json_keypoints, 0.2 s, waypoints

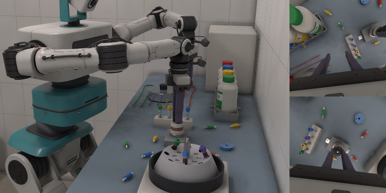R 427 119 96, 0 0 -100, 63 -78 0, 30. L 358 336 142, 0 0 -100, 0 -100 0, 64. Base. Camera 960 -1063 589, -47 83 -31, 87 49 1
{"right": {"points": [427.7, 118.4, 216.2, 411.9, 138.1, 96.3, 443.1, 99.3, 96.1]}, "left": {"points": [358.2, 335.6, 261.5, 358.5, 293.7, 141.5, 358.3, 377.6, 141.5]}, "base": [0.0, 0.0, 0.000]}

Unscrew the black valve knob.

{"right": {"points": [427.6, 118.4, 216.2, 407.5, 143.5, 96.3, 447.5, 93.9, 96.1]}, "left": {"points": [358.3, 335.7, 261.4, 358.4, 293.7, 141.4, 358.2, 377.6, 141.4]}, "base": [-0.1, 0.0, 0.000]}
